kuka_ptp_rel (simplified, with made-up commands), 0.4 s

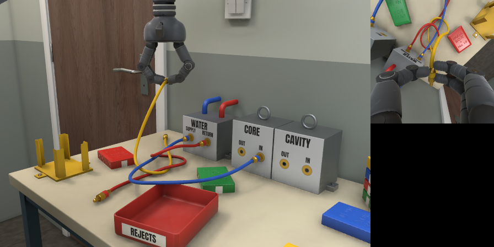R joints 121 16 -116 96 -70 27 54, 782 2 209, 2 0 -100, -40 91 0, 6, tips 0 -16 157, 15 11 159, -15 15 159. Torso joints 610. Camera -4 -586 362, 80 54 -26, 56 -83 0

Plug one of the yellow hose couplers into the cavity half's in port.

PTP_REL {A1 4.77, A2 8.82, A3 -2.21, A4 11.93, A5 1.38, A6 -0.53, A7 11.88}
GRIP(0.0)
SET_torso({t1 1.4})
